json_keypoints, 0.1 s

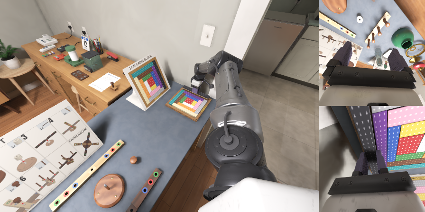R 65 -878 57, 0 0 -100, 43 90 0, 24. L 479 42 335, 0 0 -100, 0 100 0, 94. Base. Head -79 47. Camera 175 -78 711, 13 -67 -73, -98 -19 0
{"right": {"points": [65.3, -877.3, 177.2, 55.2, -897.6, 57.3, 74.4, -857.7, 57.1]}, "left": {"points": [479.4, 42.4, 454.6, 479.4, 99.4, 334.5, 479.4, -14.6, 334.6]}, "base": [0.0, 0.0, 0.000], "head": [-1.376, 0.822]}

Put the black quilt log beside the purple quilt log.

{"right": {"points": [65.3, -876.6, 174.4, 60.3, -885.8, 54.5, 69.1, -867.6, 54.4]}, "left": {"points": [479.4, 42.4, 454.6, 479.3, 99.3, 334.5, 479.4, -14.7, 334.6]}, "base": [-0.1, -0.2, 0.000]}
